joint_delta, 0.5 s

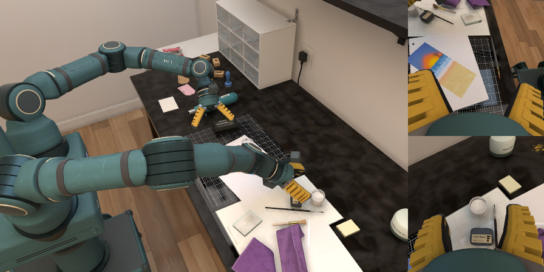R joints 27 63 26 86 40 -46 116, 749 -300 854, 73 -34 -59, -42 -91 0, 71. L joints 35 82 69 81 133 -63 -72, 604 5 913, -17 -74 -65, -97 23 0, 85. Torso joints 104. Camera 296 -803 1631, 24 71 -66, 92 -39 -9

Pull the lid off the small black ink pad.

R485507505562510379573499 L501499500501500501500499
